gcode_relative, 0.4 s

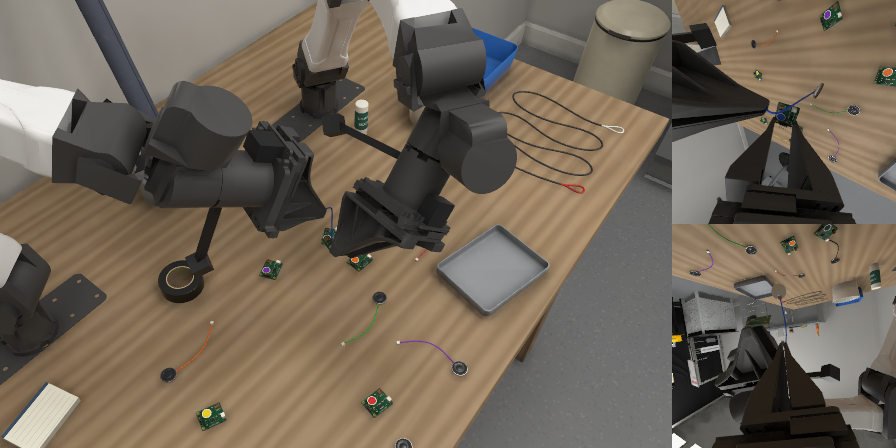R 325 -26 178, 36 82 -44, -92 38 -4, 3. L 367 -25 145, -7 -62 -78, 28 74 -61, 24. Camera 634 -379 692, -41 52 -75, 79 62 0

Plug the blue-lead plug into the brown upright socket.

T1 G91 G1 X7.1 Y-0.5 Z-9.0 A0.8 B0.1 C0.8 S0.0
T2 G91 G1 X0.0 Y0.0 Z0.0 A0.0 B0.0 C0.0 S13.5
